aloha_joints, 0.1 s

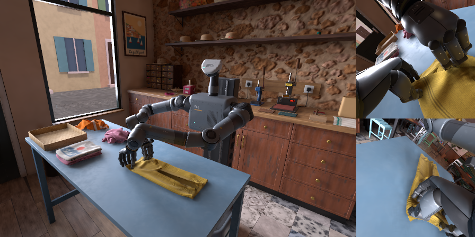R joints 19 71 -21 125 99 -69 -42, 456 -194 19, 0 1 -100, 9 100 1, 25, tips 17 26 124, 25 67 125, 6 67 125, -14 66 121. L joints 71 3 -49 58 80 -71 -42, 579 -192 19, 0 0 -100, 12 99 0, 26, tips 16 -25 123, 25 -66 125, 6 -67 125, -15 -69 121. Torso joints 537. Base. Camera 1111 549 562, -75 -59 -30, -62 78 2
[1.231, 0.059, -0.847, 1.010, 1.388, -1.244, -0.728, 0.27, 0.016, -0.025, 0.123, 0.025, -0.066, 0.125, 0.006, -0.067, 0.125, -0.015, -0.069, 0.121, 0.337, 1.237, -0.363, 2.173, 1.732, -1.209, -0.733, 0.26, 0.017, 0.026, 0.124, 0.025, 0.067, 0.125, 0.006, 0.067, 0.125, -0.014, 0.066, 0.121, 0.537, 0.000, 0.000, 0.000]

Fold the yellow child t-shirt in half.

[1.221, 0.068, -0.846, 1.018, 1.390, -1.247, -0.731, 0.18, 0.017, -0.029, 0.123, 0.024, -0.059, 0.124, 0.006, -0.062, 0.125, -0.015, -0.065, 0.121, 0.342, 1.232, -0.373, 2.173, 1.723, -1.209, -0.727, 0.18, 0.017, 0.030, 0.124, 0.024, 0.061, 0.125, 0.006, 0.062, 0.125, -0.013, 0.060, 0.120, 0.536, 0.000, 0.000, 0.000]
